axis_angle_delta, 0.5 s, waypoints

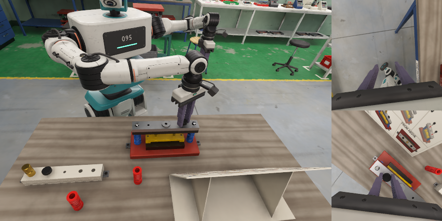R 504 24 150, 0 0 -100, -5 -100 0, 29. L 270 420 179, 0 0 -100, 81 -58 0, 60. Base. Camera 804 -397 643, -53 54 -66, 67 74 7

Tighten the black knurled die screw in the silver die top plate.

right position: 0.0 0.0 0.0; rotation: 0.00 0.00 -1.00 62.7; gripper: 2.2
left position: 0.0 0.0 0.0
base: 0.0 0.0 0.0
